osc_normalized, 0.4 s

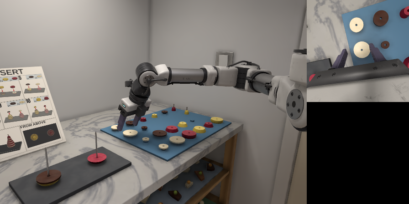R 803 54 55, 43 3 -90, 6 -100 0, 67. Base. Camera 174 530 352, 70 -67 -25, -69 -72 2

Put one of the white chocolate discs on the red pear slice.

[0.015, -0.045, -0.049, 0.000, 0.000, 0.000, -0.21, 0.000, 0.000, 0.000]
